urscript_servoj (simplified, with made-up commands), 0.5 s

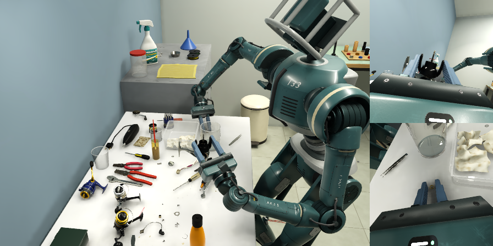R joints 69 90 -116 89 -29 63 -129, 270 -407 765, 1 77 -64, 100 -2 -1, 20. L joints 6 16 -8 107 -53 57 -79, 427 71 1010, 22 -87 45, -97 -21 7, 56. Torso joints 354. Base. Camera 691 967 1609, -19 -85 -49, -97 23 -2
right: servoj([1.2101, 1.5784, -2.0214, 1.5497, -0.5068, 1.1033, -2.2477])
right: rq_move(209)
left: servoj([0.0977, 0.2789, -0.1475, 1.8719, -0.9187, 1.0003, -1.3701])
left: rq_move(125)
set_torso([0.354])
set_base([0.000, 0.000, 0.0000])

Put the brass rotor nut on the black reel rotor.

right: servoj([1.2117, 1.5834, -2.0180, 1.5580, -0.5163, 1.0993, -2.2369])
right: rq_move(255)
left: servoj([0.0981, 0.2787, -0.1478, 1.8733, -0.9190, 0.9993, -1.3695])
left: rq_move(147)
set_base([0.000, 0.000, 0.0002])
